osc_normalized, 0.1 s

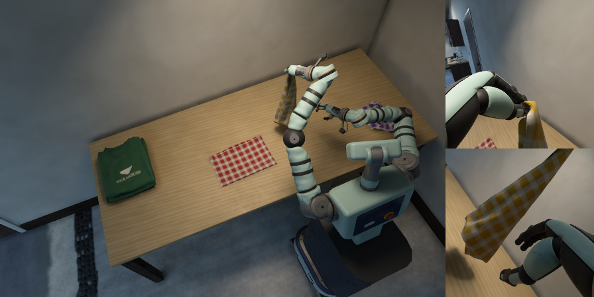R 534 -65 1041, 46 21 -86, 78 36 50, 45, tips 13 10 104, 18 68 105, 3 68 105. L 655 86 1323, 73 -5 -68, -30 -92 -26, 0, tips 11 -35 105, 19 -40 105, 4 -39 106. Base. Camera -220 658 2394, 50 -12 -86, -38 -92 -9

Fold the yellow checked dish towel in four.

[-0.014, 0.054, -0.028, -0.097, -0.017, 0.014, -0.31, -0.001, -0.022, 0.000, 0.000, 0.025, 0.000, 0.000, 0.025, 0.000, 0.000, -0.003, 0.000, 0.000, 0.000, 0.000, 1.00, 0.000, 0.000, 0.000, 0.000, 0.000, 0.000, 0.000, 0.000, 0.000, 0.000, 0.000, 0.000]
